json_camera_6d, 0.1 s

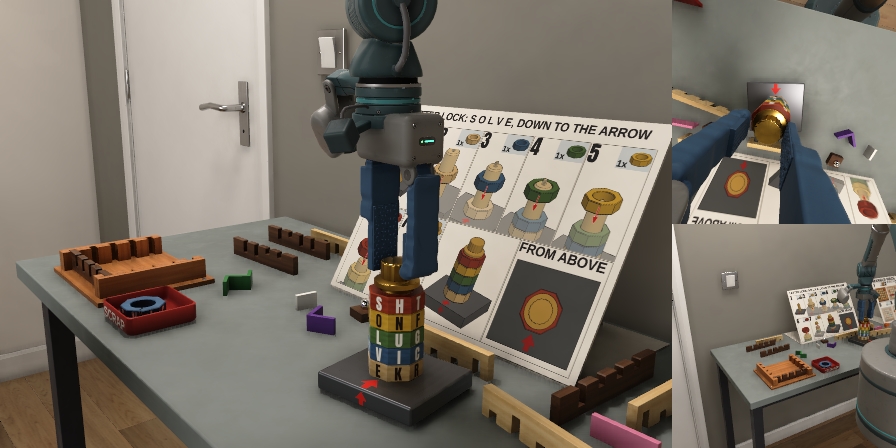R 51 34 707, 0 97 23, -54 -19 82, 42. Base. Camera 340, 0 -97 -24
{"arm": {"position": [0.051, 0.034, 0.707], "rotation": [-0.841, 0.129, -0.525, -0.540, -0.195, 0.819], "gripper": 0.042}, "base": [0.000, 0.000, 0.000]}

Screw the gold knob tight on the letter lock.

{"arm": {"position": [0.045, 0.036, 0.700], "rotation": [-0.504, 0.199, -0.841, -0.864, -0.120, 0.489], "gripper": 0.042}, "base": [0.000, 0.000, 0.000]}
